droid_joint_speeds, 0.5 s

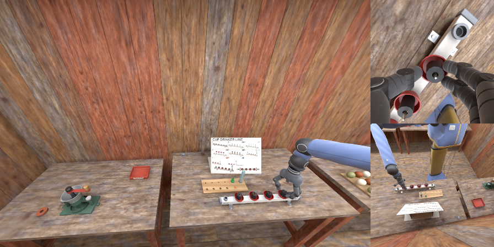R joints 53 91 -78 101 -69 -6 -102, 466 -768 100, -6 -3 -100, -93 -37 6, 33, tips 0 -28 177, 15 27 178, -15 27 178. Torso joints 895. Base. Camera 142 -32 886, 85 -20 -50, -23 -97 -1

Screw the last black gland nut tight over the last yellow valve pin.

[-0.09, 0.05, 0.04, 0.09, 0.12, -0.08, -1.71, 0.78, 0.000, 0.000, 0.000, 0.000, 0.000, 0.000, 0.000, 0.000, 0.000, 0.000, 0.000, 0.000, 0.000]
